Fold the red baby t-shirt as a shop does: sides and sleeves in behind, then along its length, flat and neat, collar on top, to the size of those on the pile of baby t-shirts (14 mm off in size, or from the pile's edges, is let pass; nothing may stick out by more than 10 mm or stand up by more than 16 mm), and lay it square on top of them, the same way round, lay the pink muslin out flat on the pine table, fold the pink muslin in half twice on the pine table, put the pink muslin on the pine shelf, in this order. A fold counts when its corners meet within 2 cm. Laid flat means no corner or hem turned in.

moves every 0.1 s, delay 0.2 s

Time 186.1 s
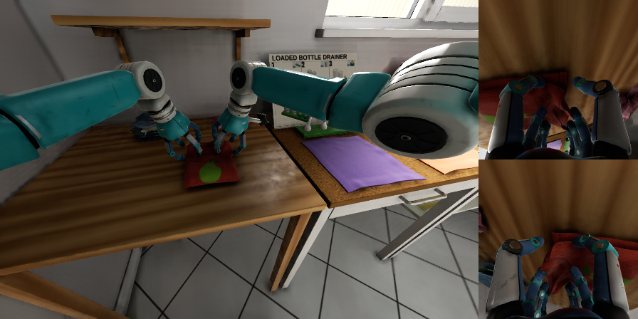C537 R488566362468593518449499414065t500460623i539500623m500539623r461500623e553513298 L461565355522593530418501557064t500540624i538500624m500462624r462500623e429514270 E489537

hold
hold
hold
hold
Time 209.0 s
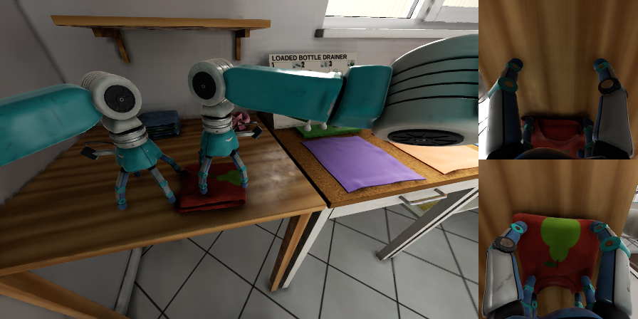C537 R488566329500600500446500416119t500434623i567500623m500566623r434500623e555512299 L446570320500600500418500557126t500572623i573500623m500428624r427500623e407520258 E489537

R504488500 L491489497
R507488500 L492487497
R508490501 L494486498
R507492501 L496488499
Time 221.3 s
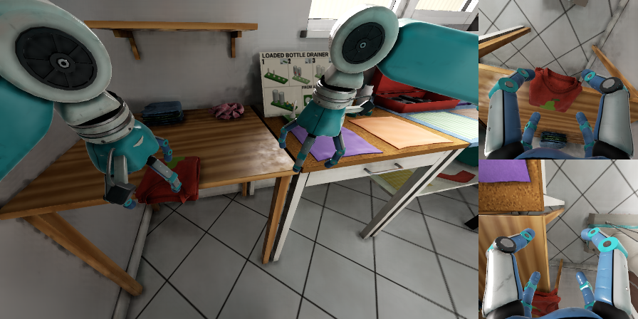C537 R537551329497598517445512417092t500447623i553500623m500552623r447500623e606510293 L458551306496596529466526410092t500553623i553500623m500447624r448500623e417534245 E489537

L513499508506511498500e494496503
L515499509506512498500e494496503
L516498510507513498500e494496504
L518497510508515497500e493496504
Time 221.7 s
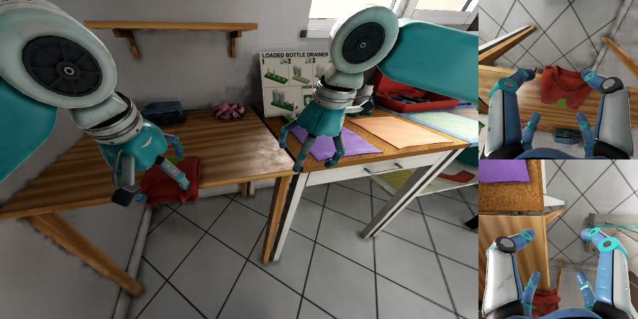C537 R537551329497598517445512417092t500447623i553500623m500552623r447500623e606510293 L463551310502593536455532417092t500553623i553500623m500447624r448500623e415533246 E489537

L520498509509516497500e493495503
L522497509510518497500e492494504
L524497509511519497500e492494505
L525497507511519497500e492494505
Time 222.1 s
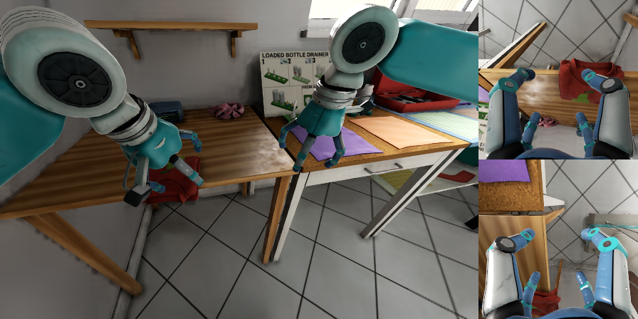C537 R537551329497598517445512417092t500447623i553500623m500552623r447500623e606510293 L471551314513589544440543432092t500553623i553500623m500447624r448500623e413531248 E489537

L525496506512520497500e491493505
L526495504513521496500e490492505
L526495502513522496500e489491505
L526495500514522496500e490490505
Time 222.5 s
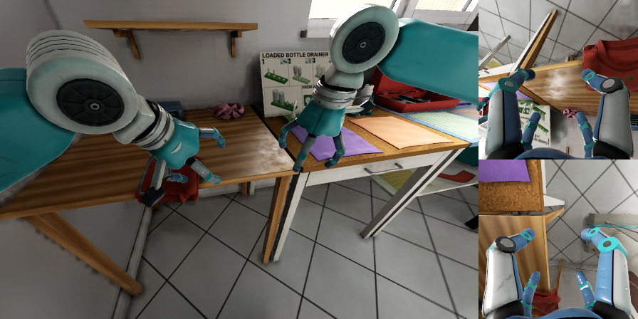C537 R537551329497598517445512417092t500447623i553500623m500552623r447500623e606510293 L482550318530580552426554460092t500553623i553500623m500447624r448500623e409528250 E489537

L525495498515521495500e489490505
L524494496515521494500e489490505
R500499499 L521493494516521494500e488489505
L519491492516520494500e488488505
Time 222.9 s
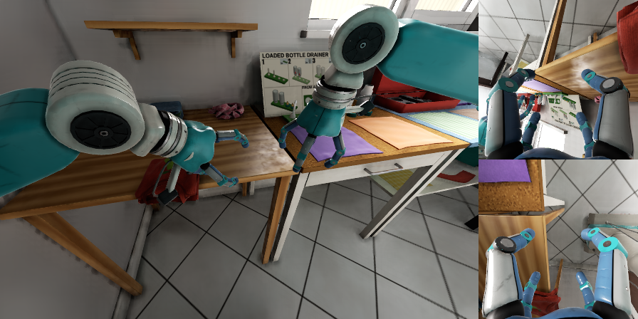C537 R538551329497598517445512417092t500447623i553500623m500552623r447500623e606510293 L493548319552566554423563497092t500553623i553500623m500447624r448500623e405524252 E489537

L516490491517520493500e488487505
L513490490518519492500e488487505
L508489490518517491500
L504487489519515491500
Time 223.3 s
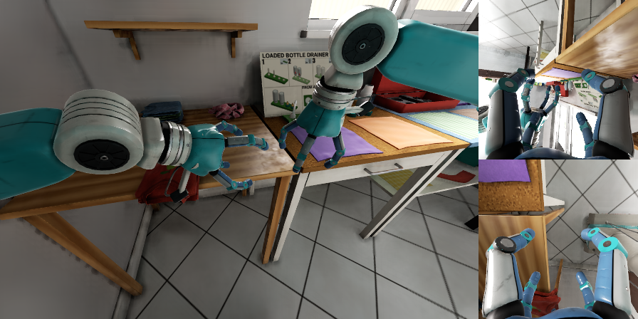C537 R538551329497598517445512417092t500447623i553500623m500552623r447500623e606510293 L502545316573548549433565535092t500553623i553500623m500447624r448500623e400519255 E489537

L500486489519513490500
L495485490519512489500
L490483491520510489500e488484504
L486481491520508488500e488484503
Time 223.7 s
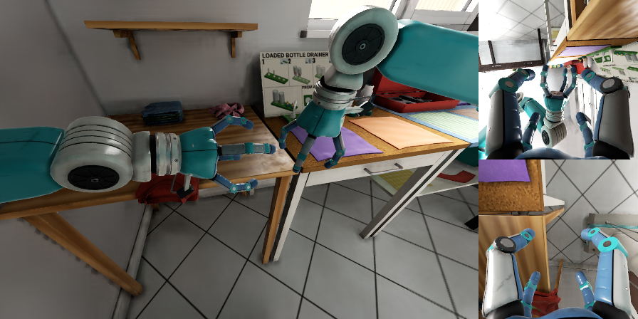C537 R538551329497598517445512417092t500447623i553500623m500552623r447500623e606510293 L505540311588525541453559566092t500553623i553500623m500447624r448500623e395513256 E489537

L482479492519505486500e489484503
L478477493517503484500e489484503
L475474494512501482500e490484503
L472469495505500479500e491484502
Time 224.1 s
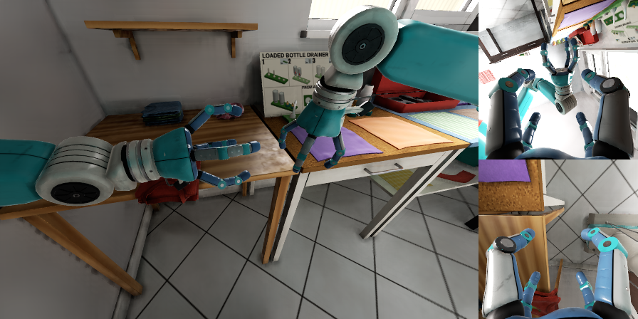C537 R538551329496598517445512417092t500447623i553500623m500552623r447500623e606510293 L499533308594498534470543585092t500553623i553500623m500447624r448500623e390507258 E489537

L471465496495499474500e492484503
L470461499481500466500e495485504
L471461504467504460500e498488505
L473466508459507457500e500490505
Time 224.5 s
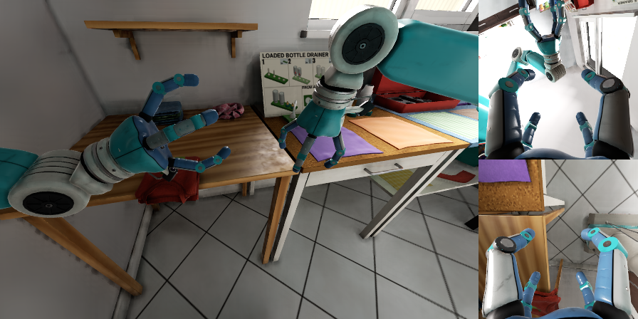C537 R538551329497598517445512417092t500447623i553500623m500552623r447500623e606510293 L487520306588467533483544588092t500553623i553500623m500447624r448500623e385499259 E489537

L478476509457510458500e502493506
L482485509460510460500e503494506
L485493508462510462500e504496505
L486498507465510463500e504496505
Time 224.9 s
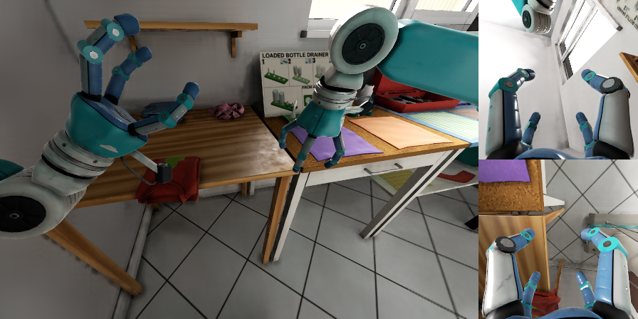C537 R538551329497598517445512417092t500447623i553500623m500552623r447500623e606510293 L475506309564444553529581551092t500553623i553500623m500447624r447500623e385494261 E489537

L486502506467508463500e504497505
L486505505469507465500e504497504
L487508503472505466500e503496504
L487511501474503467500e503497504
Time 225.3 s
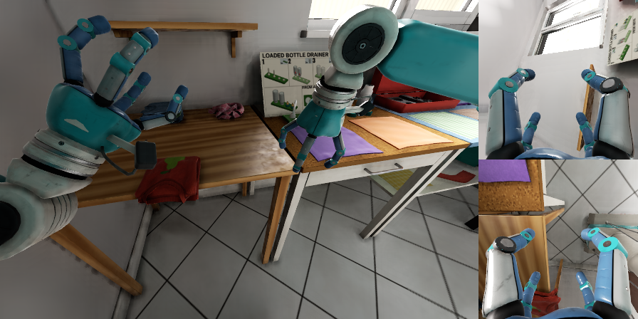C537 R538551329497598517445512417092t500447623i553500623m500552623r447500623e606510293 L468506313541448575576565503092t500553623i553500623m500447624r447500623e386493263 E489537

L487513499476501468500e503497504
L487514498478500470500e503496504
L487514496480498472500e503496504
L488515494481497474500e502497503
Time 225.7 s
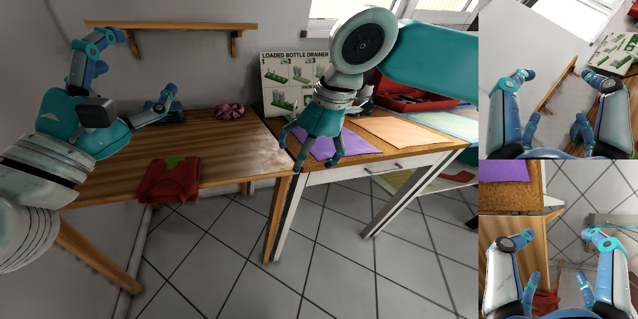C537 R538551329497598517445512417092t500447623i553500623m500552623r447500623e606510293 L461511314524465591597518482092t500553623i553500623m500447624r447500623e387491264 E489537

L488514493483496476500e503497503
L488513492485495478500e503497503
L489512491487494480500e503497503
L490511490488494482500e503498502
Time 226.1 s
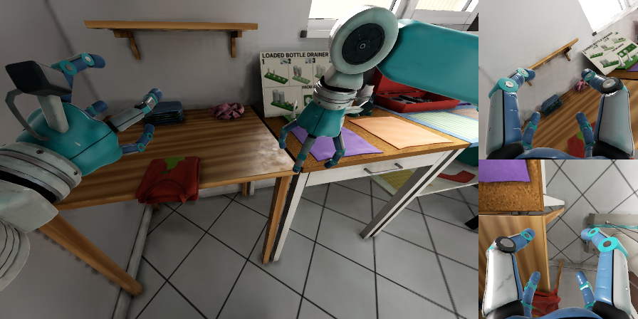C537 R538551329497598517445512417092t500447623i553500623m500552623r447500623e606510293 L456519313510485598596474487092t500553623i553500623m500447624r447500623e388489266 E489537

L490510490490494484500e502498502
L490510490491494486500e502498502
L492508490492494488500e502498502
L493506491494494489500e502499502
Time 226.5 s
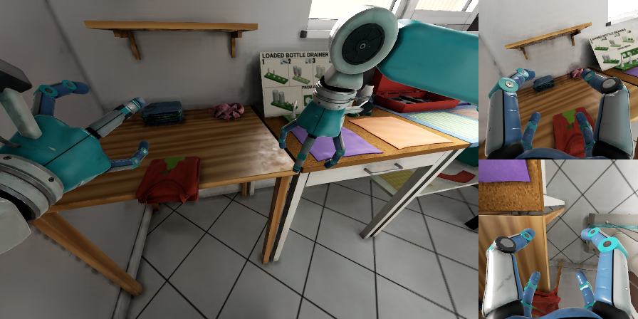C537 R538551329497598517445512417092t500447623i553500623m500552623r447500623e606510293 L451525309499501600585448502092t500553623i553500623m500447624r447500623e389488267 E489537

L494505492495494491500e502500502
L494504493495495493500e501499501
L495502494496496494500e501498501
L496502495498497495500e501499501
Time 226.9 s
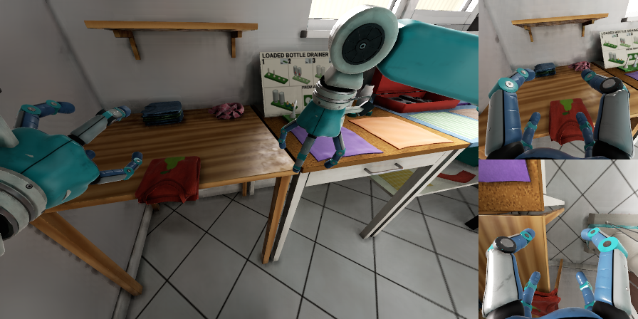C537 R538551329497598517445512417092t500447623i553500623m500552623r447500623e606510293 L447529305492512599575435514092t500553623i553500623m500447624r447500623e390488268 E489537

L498501496499498497500e501500501
L499499498499499499500e500500500
Le500499500
L500498499
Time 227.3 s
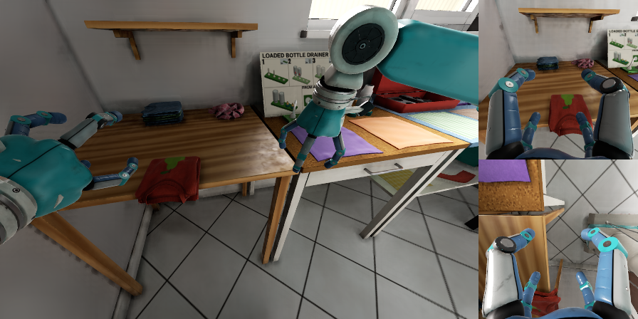C537 R538551329497598517445512417092t500447623i553500623m500552623r447500623e606510293 L445531303488517598569431520092t500553623i553500623m500447624r447500623e390487268 E489537

hold
L500499499
hold
R499496498503499501500
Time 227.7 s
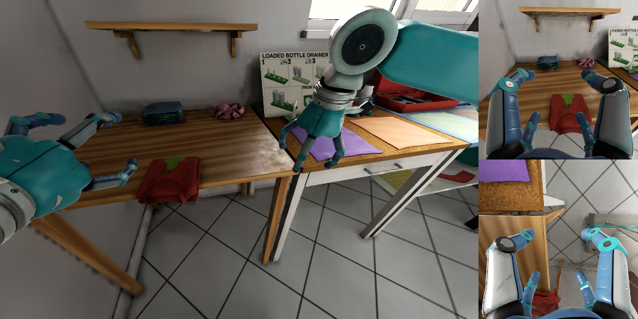C537 R538551329497598517445512417092t500447623i553500623m500552623r447500623e606510293 L445531303488517598569431521092t500553623i553500623m500447624r447500623e390487268 E489537

R497493496507498502500
R493490494512497503500
R489488493515496504500
R486488492516496505500
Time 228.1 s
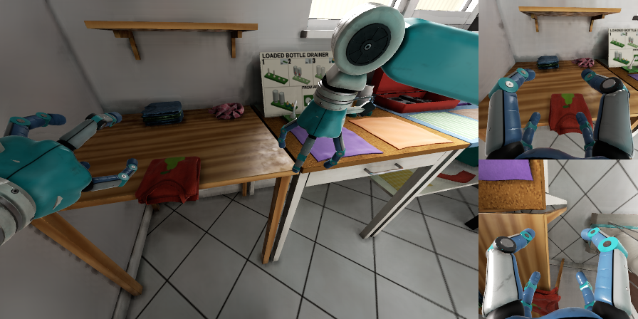C537 R537550329495598521447515417092t500447623i553500623m500552623r447500623e607510292 L445531303488517598569431521092t500553623i553500623m500447624r447500623e390487268 E489537

R484489491516496505500
R481489491515495505500
R479488491515495505500
R478489490516495505500
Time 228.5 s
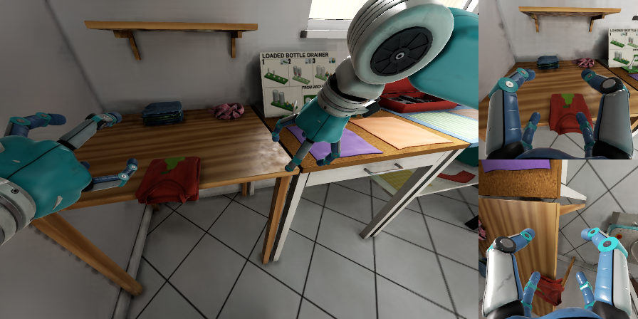C537 R531546326487590542450531419092t500447623i553500623m500552623r447500623e608512290 L445531303488517598569431521092t500553623i553500623m500447624r447500623e390487268 E489537

R476489490516496505500
R475489490516496505500
R473489490516497506500
R471490489516497507500
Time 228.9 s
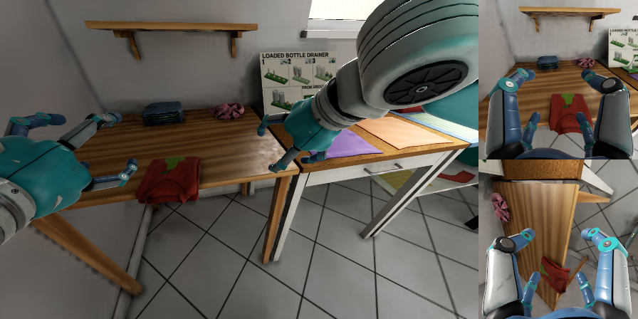C537 R521541322477576560453545424092t500447623i553500623m500552623r447500623e604516289 L445531303488517598569431521092t500553623i553500623m500447624r447500623e390487268 E489537

R467490489516497507500
R464490489515498507500
R460490488515498507500
R456491487516498507500
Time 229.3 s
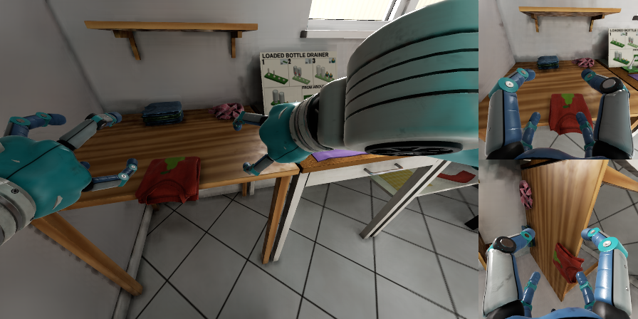C537 R508537318467558575451557434092t500447623i553500623m500552623r447500623e596522288 L445531303488517598569431521092t500553623i553500623m500447624r447500623e390487268 E489537

R455491487516498507500
R454491487515498507500
R457492488513498506500
R465494490511498505500
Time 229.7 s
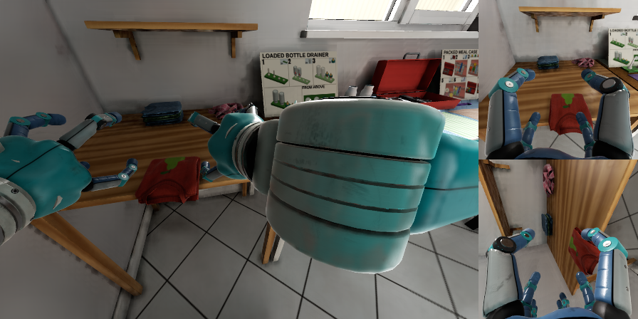C537 R490534313460536584447566447092t500447623i553500623m500552623r447500623e580528287 L445531303488517598569431521092t500553623i553500623m500447624r447500623e390487268 E489537

R475495493508498504500
R486496496504499502500
hold
hold
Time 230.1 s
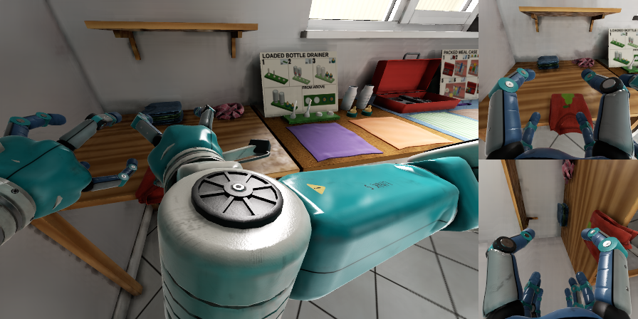C537 R474531309455518588443569456092t500447623i553500623m500552623r447500623e566530284 L445531303488517598569431521092t500553623i553500623m500447624r447500623e390487268 E489537

hold
hold
hold
R500501499e500505498 L500501499e492513491
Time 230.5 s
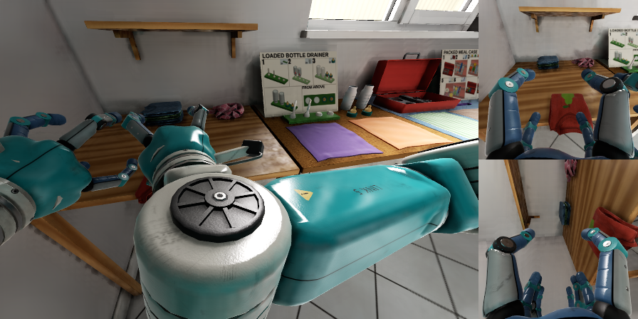C537 R473531309455517588443570457092t500447623i553500623m500552623r447500623e565530284 L445531303488517598569431521092t500553623i553500623m500447624r447500623e390487268 E489537

R500506500e501514494 L500506499e483531479
R500512499e502522491 L499512499e481544472
R500517499e502526491 L500517499e483549471
R500521500e502528490 L500522499e487551471
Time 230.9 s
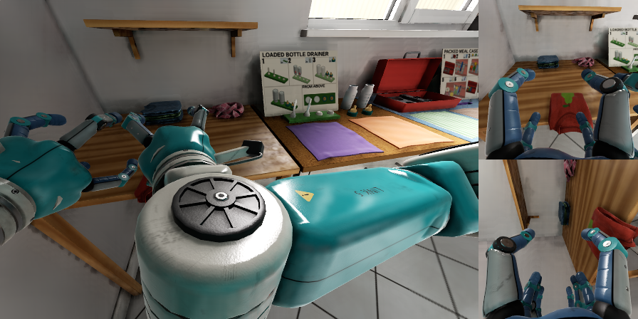C537 R473531309455518588443570457092t500447623i553500623m500552623r447500623e565531283 L445531303488518598569431521092t500553623i553500623m500447624r447500623e387492264 E489537

R500525500e502529490 L500525499e491550471
R500522499e502527492 L499522500500500500500e494542477
R498519499e501525494 L497521499e495537482
R497501499e500499501 L497500500
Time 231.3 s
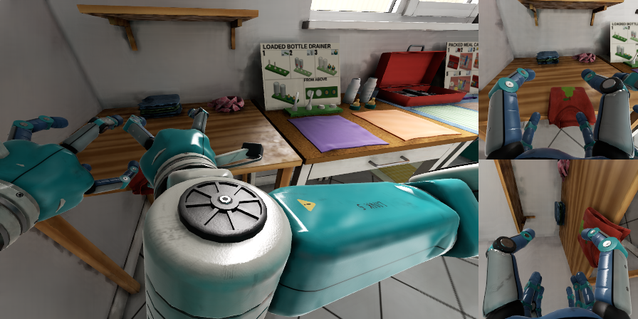C537 R473532309455518588442569457092t500447623i553500623m500552623r447500623e566534278 L446532303488517598569431521092t500553623i553500623m500447624r447500623e381505251 E489537

L496502501
hold
hold
hold
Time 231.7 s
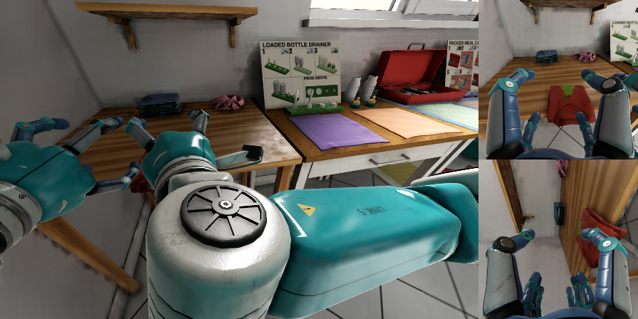C537 R473533309455517588442569457092t500447623i553500623m500552623r447500623e566535278 L446532303488518598569431521092t500553623i553500623m500447624r447500623e381506251 E489537

L498499500e501497504
Le503492509
L499499500e504488513
Le504490511
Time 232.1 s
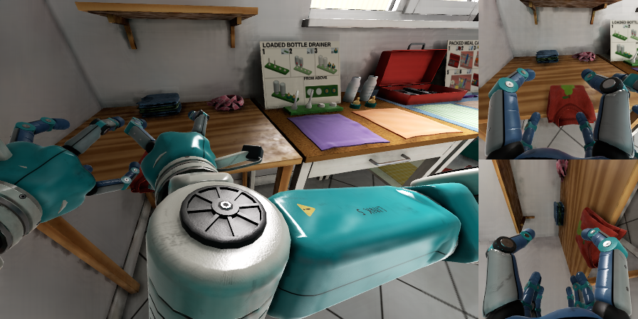C537 R473533309455517588443570457092t500447623i553500623m500552623r447500623e566535278 L446532303488518598569431521092t500553623i553500623m500447624r447500623e382505252 E489537

hold
hold
hold
hold
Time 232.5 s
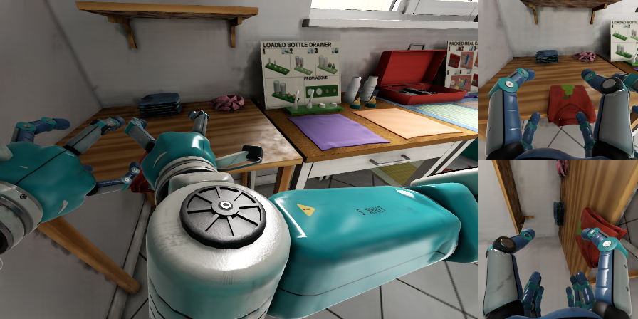C537 R473533309455518588443570457092t500447623i553500623m500552623r447500623e566535278 L446532303488518598569431521092t500553623i553500623m500447624r447500623e383501256 E489537

R505499501500499500500 L505500501501496500500e508514499
R510502502500497500500 L509503502501492500500e517528496
R510510502500495500500 L509511502501489500500e522535492
R506518500500495500500 L505519501502488500500e522537486
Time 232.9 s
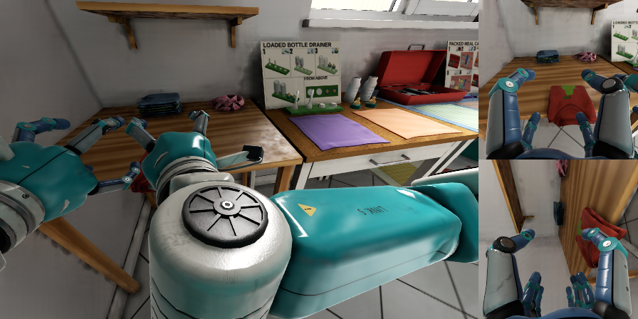C537 R474533309455518587443570456092t500447623i553500623m500552623r447500623e568535279 L446533303486517597568430522092t500553623i553500623m500447624r447500623e385503256 E489537

R502529499500496500500 L501530500501489500500e519541475
R500538499500497500500 L500538499500492500500e516541466
R499538499 L498538498500496500500e511534464
R498533499 L498534497e507525467
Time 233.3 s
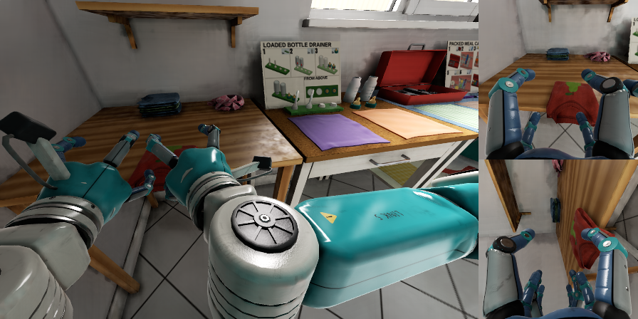C537 R476541309449518584446570453092t500447623i553500623m500552623r447500623e574535279 L448541304470516594564430532092t500553623i553500623m500447624r447500623e393520249 E489537

R497525499 L498525498e505517474
R497517498 L499517498e503510485
R498508499 L499508499e501504494
hold
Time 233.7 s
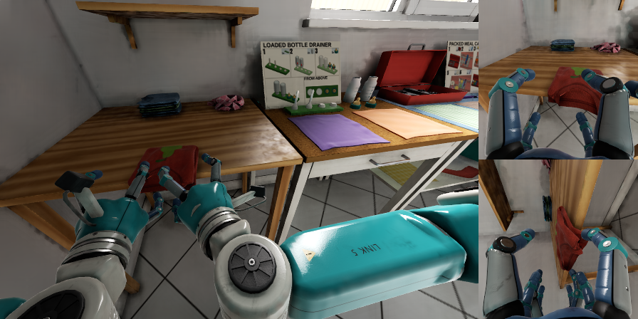C537 R476556309448518584447570452092t500447623i553500623m500552623r447500623e575537275 L448556303466516593562430535092t500553623i553500623m500447624r447500623e397531236 E489537

hold
L500498499
hold
hold
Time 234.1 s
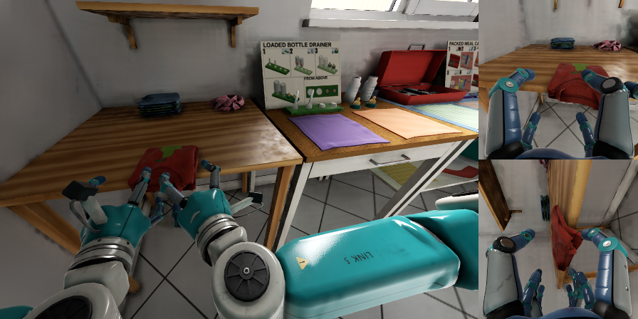C537 R475559309448518583447570452092t500447623i553500623m500552623r447500623e574537274 L447559303466516593562430535092t500553623i553500623m500447624r447500623e398532234 E489537

hold
R501498500
hold
R500498500
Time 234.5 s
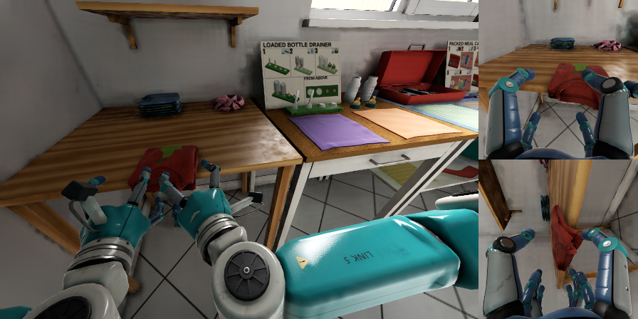C537 R475558309448518583447570452092t500447623i553500623m500552623r447500623e574537274 L447559303466516593562430535092t500553623i553500623m500447624r447500623e398532234 E489537

hold
hold
R500501500e502507492 L501501499e504513481
R500507499e504521478 L501509499e515535449
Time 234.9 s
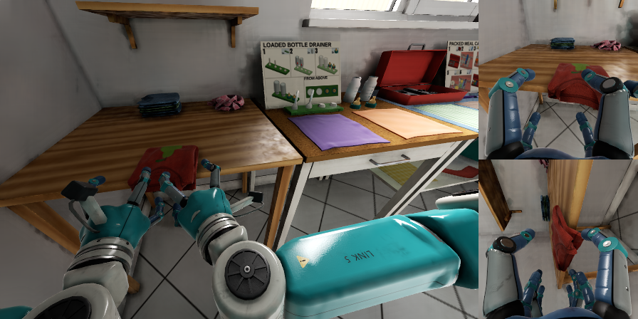C537 R475558309448518583447570452092t500447623i553500623m500552623r447500623e574537274 L447559303466516593562430535092t500553623i553500623m500447624r447500623e398532234 E489537

R500515498e504532469 L500517498e527549430
R500519499e502535468 L499520498e535548432
R501518501501500501500e501534470 L499518499e539540443
R501512501e499526472 L500512500e540528454
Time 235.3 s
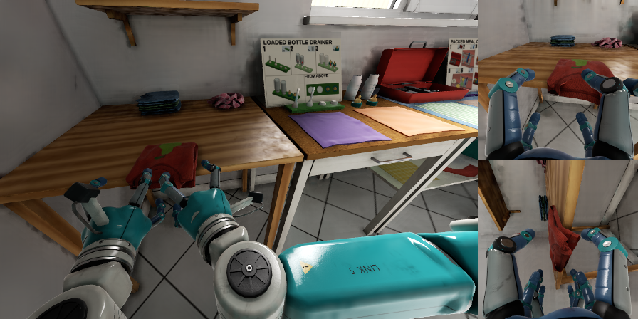C537 R475559309448518583447570452092t500447623i553500623m500552623r447500623e575541267 L448559303466516593562430535092t500553623i553500623m500447624r447500623e404541217 E489537

Re498514477 Le535514466
L500498499
hold
hold
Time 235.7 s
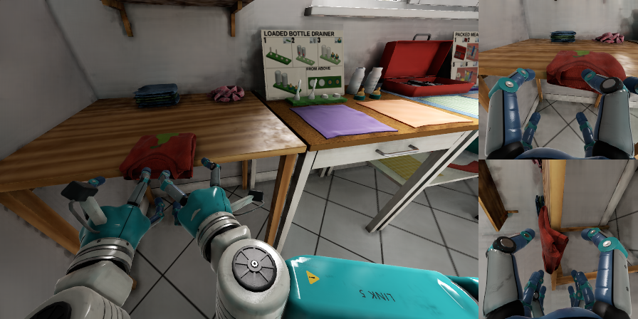C537 R475558309448517583447570452092t500447623i553500623m500552623r447500623e575545255 L447558303466516593562430535092t500553623i553500623m500447624r447500623e420547197 E489537

hold
hold
Re501496514 L500499500
R500499499e502492526
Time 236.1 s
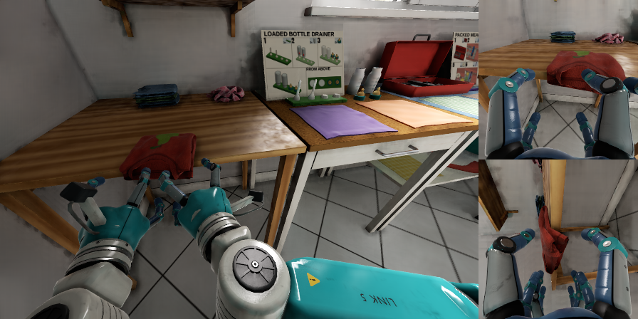C537 R475558309448517583446570452092t500447623i553500623m500552623r447500623e575546254 L447558303466516593562430534092t500553623i553500623m500447624r447500623e421547196 E489537

Re501490530
Re499490528
R498499501500502500500e494493518 L497498499499501500500
R495499504500504500500 L493497499499502500500
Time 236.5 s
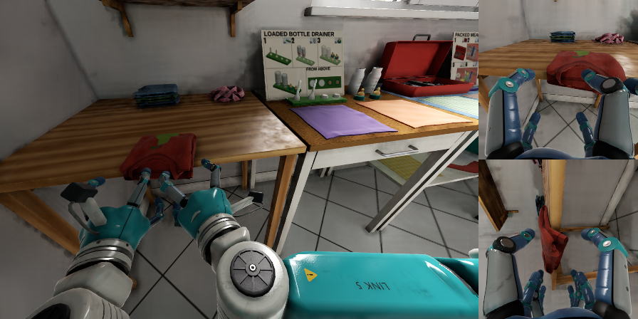C537 R475558309448517584446570452092t500447623i553500623m500552623r447500623e575543263 L447558303466516593562430534092t500553623i553500623m500447624r447500623e421547196 E489537

R491499506499506500500 L488498498499504500500
R489499509499508499500 L486498498499505500500
R489500511500508499500 L488497498499505500500
R489499511500508500500 L491497499500505500500
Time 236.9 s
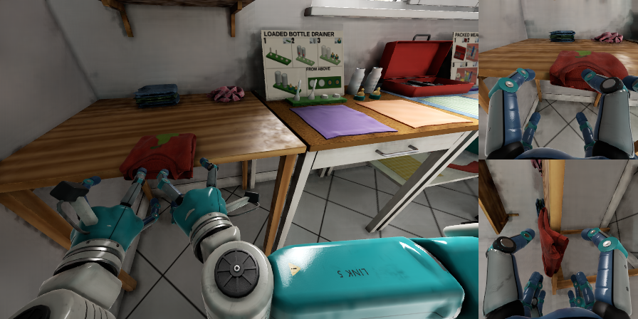C537 R473558311452517586444569455092t500447623i553500623m500552623r447500623e571541267 L445558303469517594563430533092t500553623i553500623m500447624r447500623e418546195 E489537

R490499511500508500500 L493497500500504500500
R489498511500508500500 L494498501500504500500
R490498512500508500500 L496498502
R492498512500507500500 L498498502500503500500
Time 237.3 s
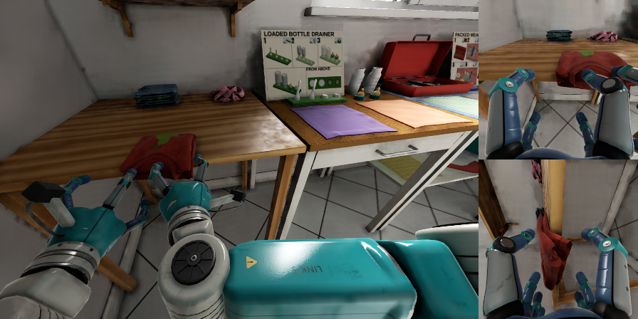C537 R469559316463518591439570462092t500447623i553500623m500552623r447500623e561541265 L441558302476518595566430529092t500553623i553500623m500447624r447500623e411544193 E489537

R494499512500505500500 L499498501
R495499512500503500500 L499498501500502500500
R497498510500502500500
R498498507
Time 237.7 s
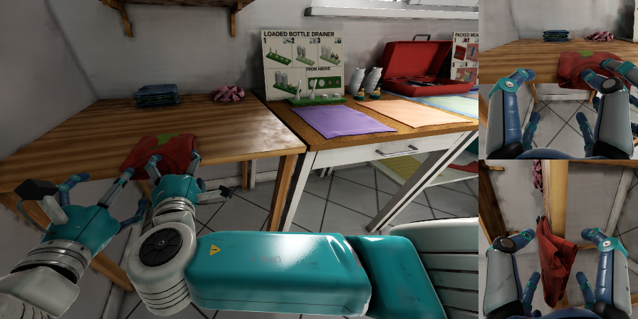C537 R465559321472517595436570468092t500447623i553500623m500552623r447500623e552539265 L439558303480517596567431527092t500553623i553500623m500447624r447500623e407543193 E489537

R499498504
hold
hold
hold
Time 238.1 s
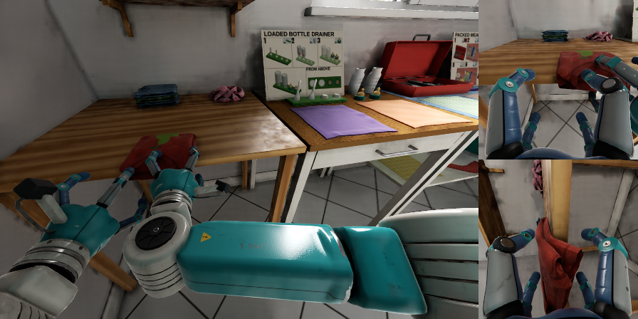C537 R464559324474518595435569470092t500447623i553500623m500552623r447500623e549538266 L439558303481518597567430526092t500553623i553500623m500447624r447500623e407542194 E489537

R501497498
R501495497t500506500i496500500m500495500r504500500
R501492498t500507500r505500500
R500491498t500510500i492500500m500491500r508500500
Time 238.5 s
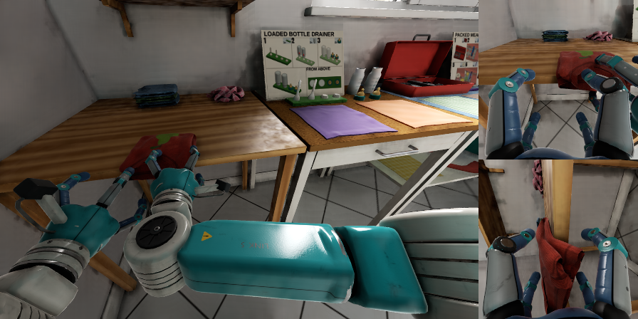C537 R465558324474518595435570469092t500447623i553500623m500552623r447500623e550538266 L439558303481518597567431526092t500553623i553500623m500447624r447500623e407542194 E489537

R501490498500499500500t500509500i488500500m500488500r512500500
R502489498500496500500i488500500m500488500r512500500
R502489497499492500500t500509500i488500500m500488500r512500500
R503491496499490499500t500506500i494500500m500495500r505500500
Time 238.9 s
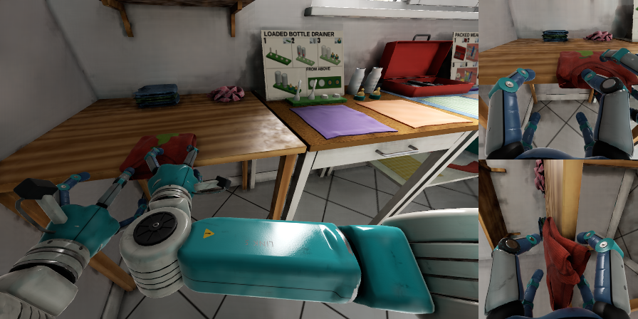C537 R465555323473518595435569469070t500458623i543500623m500542623r457500623e551538266 L439558303481518597567430526092t500553623i553500623m500447624r447500623e407542194 E489537

R502494497t500506499i493500499m500493499r507500499
R501496499500498500500t500503500i496500500m500497500r503500500
Rt500505500i495500500m500496500r505500500
Rt500505499i493500498m500493498r507500498
